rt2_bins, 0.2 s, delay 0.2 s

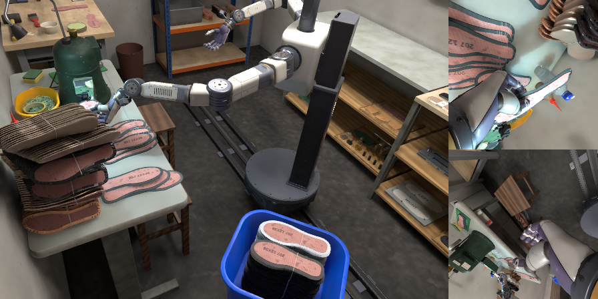R 597 -80 919, 37 93 0, 12 -5 -99, 47, tips 15 16 124, 20 78 125, 4 77 126, -12 78 122, -27 80 109. L 652 781 912, 87 50 -2, 11 -16 98, 0, tips 15 -39 124, 21 -54 125, 5 -51 125, -13 -48 122, -28 -49 109. Base. Camera -275 1541 1706, 31 -69 -65, -89 -45 6

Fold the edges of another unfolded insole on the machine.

0 128 128 128 128 128 128 131 128 128 128 128 128 128 128 128 128 128 128 128 128 128 128 128 128 128 128 128 128 255 128 128 128 128 128 128 128 128 128 128 128 128 128 128 128 128 128 128
